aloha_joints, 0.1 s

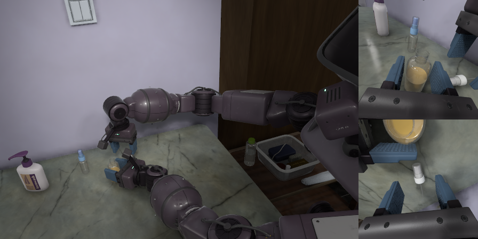R joints 105 71 -37 75 73 -105 135, 863 -391 68, -2 -5 -100, 93 -37 0, 60. L joints 126 10 -82 51 -19 -35 -77, 900 -308 48, 82 -57 -8, -57 -82 0, 49. Torso joints 13. Camera 750 436 664, -10 -85 -51, -99 14 -5
[2.200, 0.177, -1.433, 0.886, -0.329, -0.613, -1.352, 0.52, 1.831, 1.244, -0.652, 1.307, 1.275, -1.839, 2.358, 0.64, 0.013]

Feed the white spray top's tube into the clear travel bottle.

[2.200, 0.177, -1.433, 0.886, -0.329, -0.613, -1.352, 0.50, 1.831, 1.244, -0.653, 1.306, 1.275, -1.839, 2.357, 0.61, 0.013]
